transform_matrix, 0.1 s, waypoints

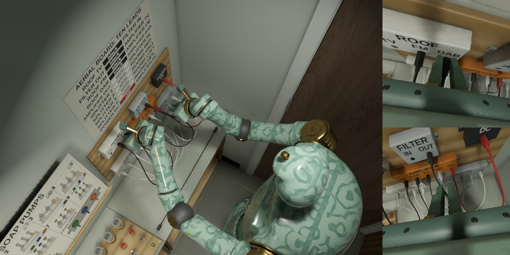R 575 -139 429, 70 -5 -71, -6 -100 1, 8. L 680 38 397, 69 0 -73, 0 -100 0, 14. Base. Camera 191 357 1593, 22 -36 -91, -87 -49 -2
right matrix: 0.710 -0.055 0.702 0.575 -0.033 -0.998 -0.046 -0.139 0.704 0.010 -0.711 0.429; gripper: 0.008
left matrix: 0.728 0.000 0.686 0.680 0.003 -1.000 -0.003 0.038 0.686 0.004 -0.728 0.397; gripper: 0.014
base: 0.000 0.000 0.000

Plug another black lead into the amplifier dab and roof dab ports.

right matrix: 0.714 -0.047 0.699 0.579 -0.026 -0.999 -0.041 -0.139 0.700 0.011 -0.714 0.427; gripper: 0.009
left matrix: 0.718 0.002 0.696 0.682 0.005 -1.000 -0.002 0.039 0.696 0.005 -0.718 0.397; gripper: 0.000
base: 0.001 0.000 0.000
